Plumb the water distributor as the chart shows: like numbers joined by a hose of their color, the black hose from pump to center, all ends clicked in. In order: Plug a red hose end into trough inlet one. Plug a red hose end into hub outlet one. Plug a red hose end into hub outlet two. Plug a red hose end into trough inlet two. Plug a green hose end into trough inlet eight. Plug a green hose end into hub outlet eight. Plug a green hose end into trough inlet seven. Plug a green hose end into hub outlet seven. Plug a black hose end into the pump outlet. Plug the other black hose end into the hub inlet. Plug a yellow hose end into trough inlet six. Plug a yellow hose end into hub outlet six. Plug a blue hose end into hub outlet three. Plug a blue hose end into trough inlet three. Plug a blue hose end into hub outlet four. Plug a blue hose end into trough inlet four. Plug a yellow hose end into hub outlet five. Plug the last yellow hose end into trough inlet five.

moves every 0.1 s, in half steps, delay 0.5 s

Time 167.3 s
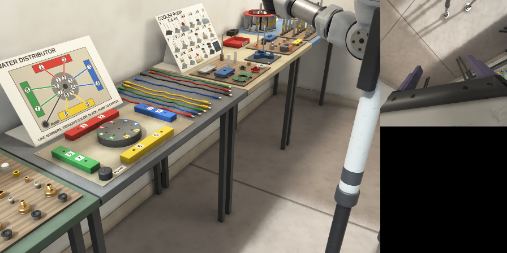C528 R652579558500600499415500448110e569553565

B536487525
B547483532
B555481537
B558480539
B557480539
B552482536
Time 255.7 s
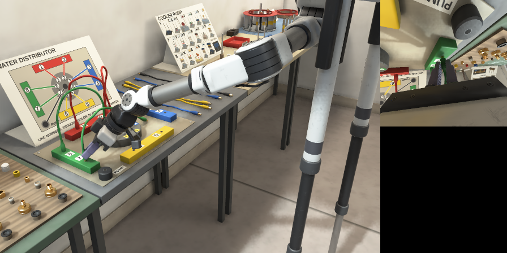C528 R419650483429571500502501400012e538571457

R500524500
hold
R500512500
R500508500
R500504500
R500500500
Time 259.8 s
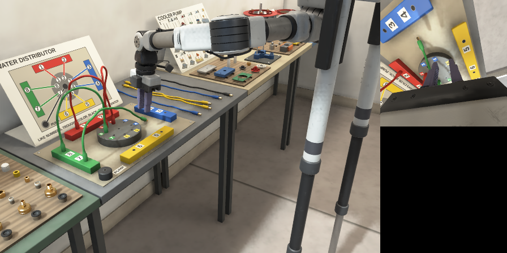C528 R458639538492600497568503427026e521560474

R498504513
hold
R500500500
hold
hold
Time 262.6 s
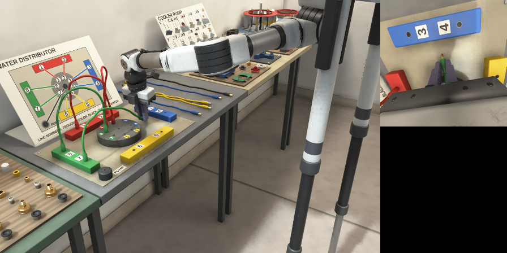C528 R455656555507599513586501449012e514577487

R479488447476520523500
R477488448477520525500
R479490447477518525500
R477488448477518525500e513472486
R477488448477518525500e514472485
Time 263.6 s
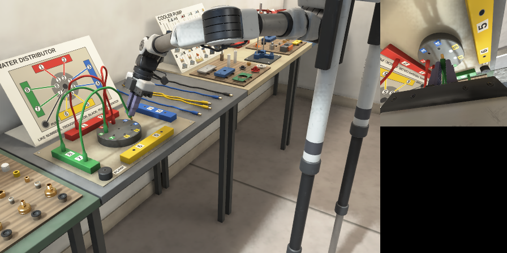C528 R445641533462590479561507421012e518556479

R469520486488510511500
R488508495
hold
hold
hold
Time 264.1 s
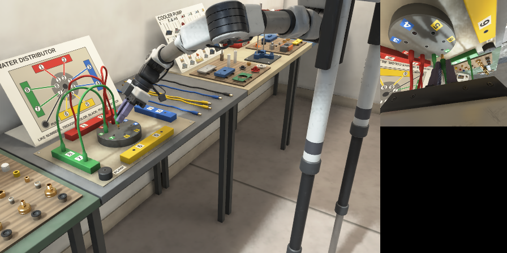C528 R437642521440574470546502411012e521553477

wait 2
R502508499
R502518499
R502520499
R502518499
R502512499
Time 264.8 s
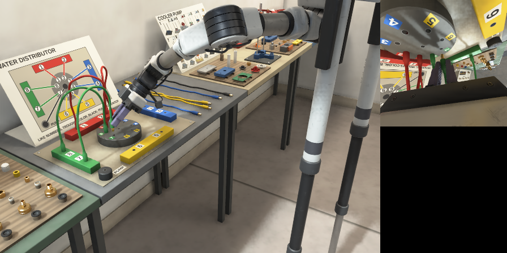C528 R434643519437571470544500410012e520556477

R500506500
R497502499
R495504499
R497508499
R499512498e498502504
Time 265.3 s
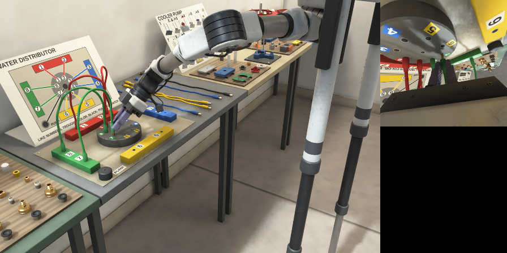C528 R434647519437571469544500410012e519558477

R500512500501500502500
hold
hold
R499508498
R499514498
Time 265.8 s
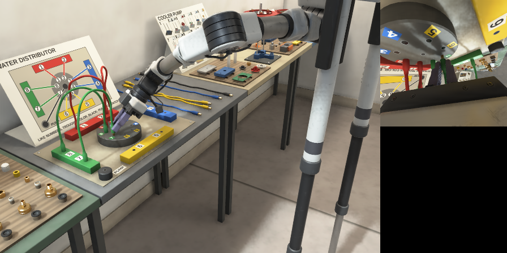C528 R434648519437572470544500410012e519559478

R497518499
R497522499
R497522499
R497518499
R499512498
R499508498
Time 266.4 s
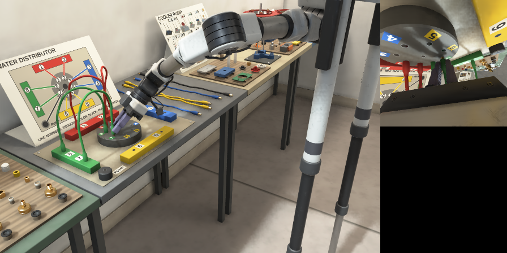C528 R434650519436571470544501410012e519560478

R499502498
R499500498
R499498498
hold
hold
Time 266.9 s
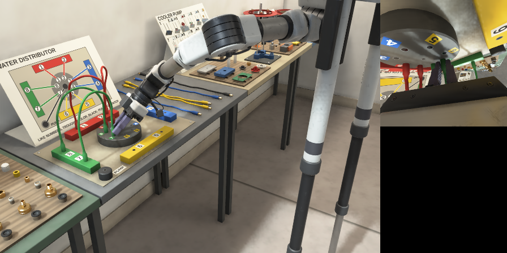C528 R434651519436570469544501410012e519561478

R499498498500500500515
R499498498500500500514
hold
hold
hold
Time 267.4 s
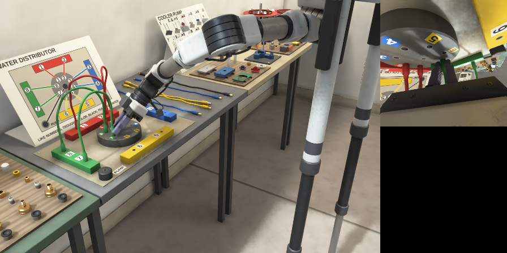C528 R434651519437572470544501410012e519561478

hold
hold
hold
hold
hold
R530472520499500498500e503468501
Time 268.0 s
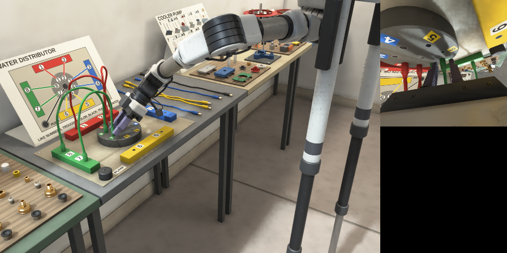C528 R434650519437572470544501410026e519561477

R561446539499502494500
R576448560498508485500
R576472572497512474500e495458519
R572488581497516467500e485466534
R569492585496518465500e481476539
R571494584496518465500e479486540
R572494586498518464500e478490542
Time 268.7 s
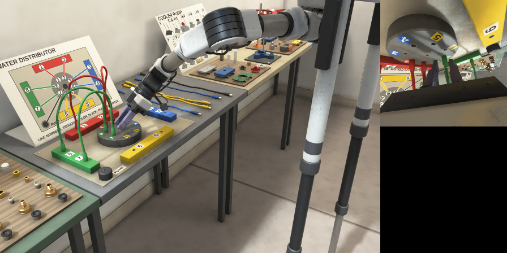C528 R440645523438572470543500410026e520555477

R570496582498518464500e477496545
R569496580496518465500e477500548
R568498579496516465500e474510552
R568500579496516465500e474516552
R567502577498518464500e476516555
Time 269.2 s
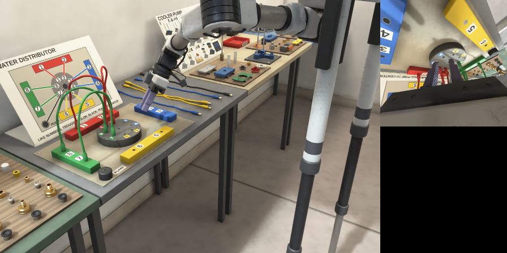C528 R459640544455586476528488405026e517548485

R566504575498518464500
R563504574496518465500
R562506573496518465500
R562510568496516465500e481534564
R562512568497516467500e484534569
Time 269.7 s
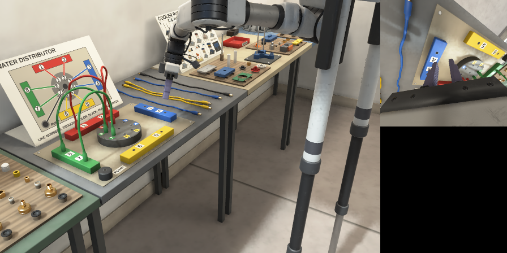C528 R477639565481596479507480402026e510549497

R561512566497518467500e488534571
R561514566496518465500
R558514566496516465500
R558514566497516467500
R557514564499518466500e504544576
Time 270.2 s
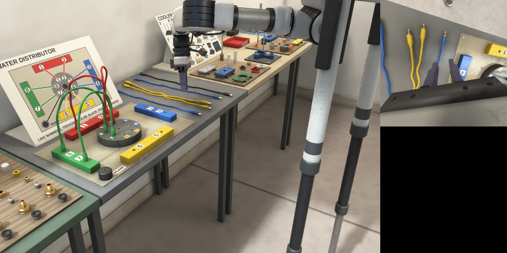C528 R494641584508597477484479404026e505556513

R559514563499518466500e509544580
R559516563496518465500e516546581
R557516564496516465500e522548587
R557514564497516467500
R554512559498516469500
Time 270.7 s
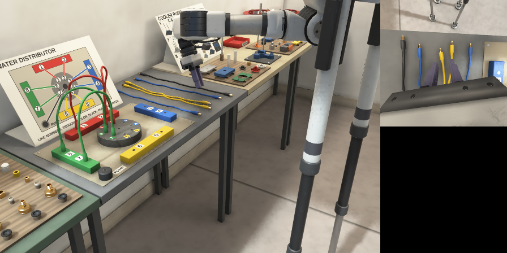C528 R510644602533590471463484408026e503568533

R534508536498510480500
R511502512
hold
hold
hold
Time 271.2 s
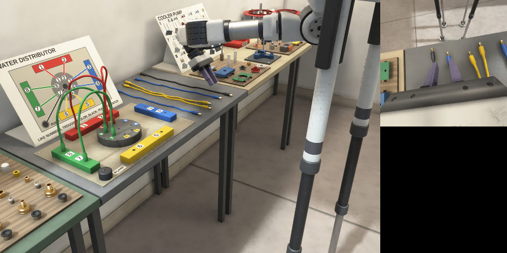C528 R525647618554575462446497416026e507580555

R519518489500498500500
R535534477502494499500
R538540474502494499500e492518466
R529538481
R517534490500498500500
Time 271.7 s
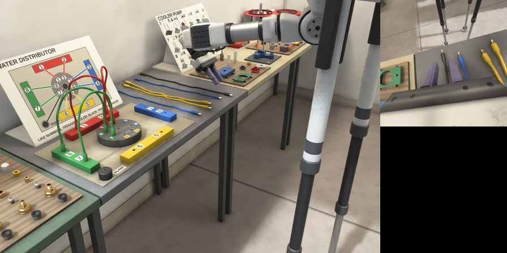C528 R529648623559570459442502419026e510583562

R509528495
R501516497
hold
R500500500
R500500500500500500474
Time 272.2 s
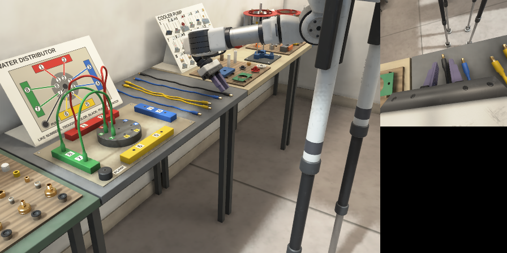C528 R536656619560570462444502417026e509587556

R500500500
hold
hold
hold
hold
hold
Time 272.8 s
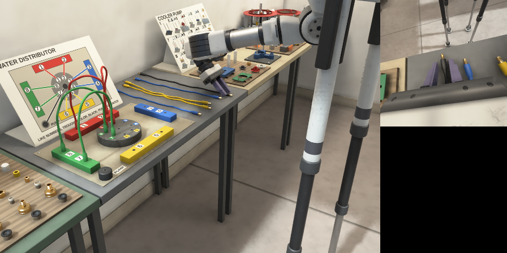C528 R537660618560570462445502416026e510589556

hold
R496456500500502507500
R493416500500502516500e482438489
R488414500501506525500e483422491
R486436499500508532500e490430499
R483450498500508537500e494432501
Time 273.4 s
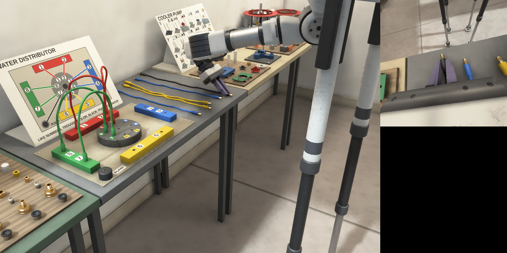C528 R537660618561570462445502416012e510589556

R483452498501508538500e496428505
R483452498500508537500
R483452498499508538500
R483452498499508538500
R483450498501510538500
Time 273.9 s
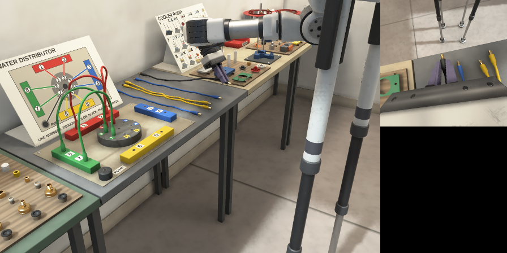C528 R535644618546579460442493419012e507576554

R481450499501508538500
R480450498500508539500e517434513
R480450498499508538500e520434514
R482448497500508537500
R480448493501508538500
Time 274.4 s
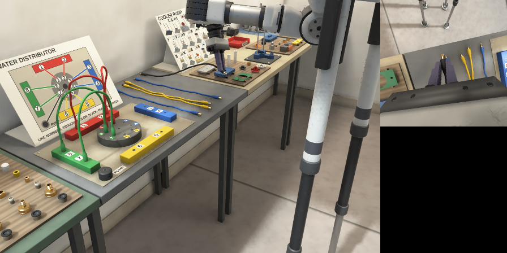C528 R531632617514589457443472423012e507558556

R477448488501508538500
R474450483501506538500
R471450477502506540500
R466452469504506539500e520444482
R461456456506504538500e513450467
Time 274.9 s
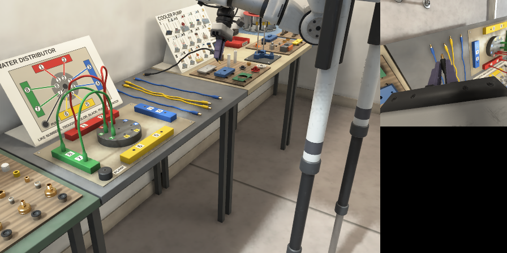C528 R526619616479588458450453427012e511542559

R452464436508500534500e493478439
R446474418510498529500e485490417
R442490407512498521500e479502395
R443502404512496514500e479512383
R443510401512494509500
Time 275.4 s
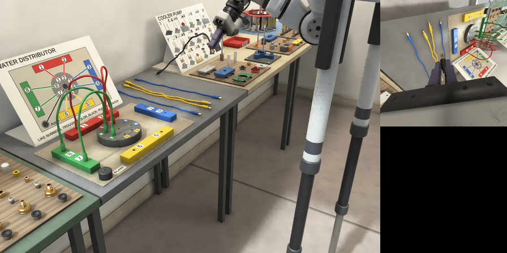C528 R519606611447576462465439428012e516528557

R445512400513494506500e498518372
R445512400514494508500e504528366
R445512400514494508500e519520369
R443512401514494508500e529524370
R445510400513494506500e539536367
